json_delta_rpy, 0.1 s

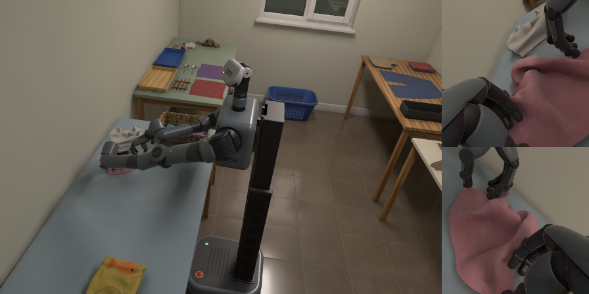R 592 -185 835, -1 -2 -100, 100 8 -2, 30, tips 17 24 124, 26 70 125, 6 71 125, -15 71 121. L 697 -38 838, 0 -2 -100, -58 81 -2, 30, tips 17 -24 123, 26 -70 125, 6 -70 125, -15 -71 121. Base. Camera -18 1423 2098, 7 -82 -57, -98 -15 9

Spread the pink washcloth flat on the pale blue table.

{"right": {"grip": 0.33}, "left": {"position": {"x": 0.4, "y": 0.3, "z": -0.1}, "grip": 0.32}}
